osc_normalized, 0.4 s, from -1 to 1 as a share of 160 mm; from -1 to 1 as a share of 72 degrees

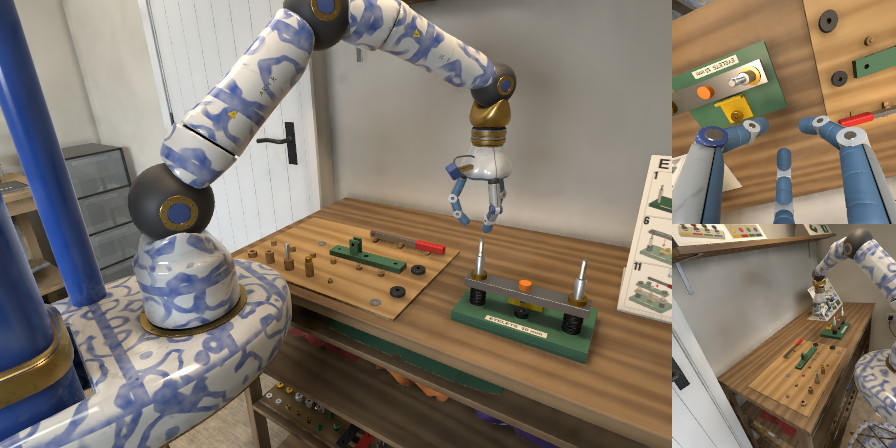R 573 -180 161, 0 0 -100, 59 80 0, 39, tips 0 -28 146, 24 14 147, -24 14 147. Base. Camera -104 -559 464, 59 72 -38, 76 -65 -6

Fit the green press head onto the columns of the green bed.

[0.037, 0.565, -0.133, 0.000, -0.003, -0.193, 0.44, 0.000, 0.000, 0.000, 0.000, 0.000, 0.000, 0.000, 0.000, 0.000, 0.000, 0.000, 0.000]
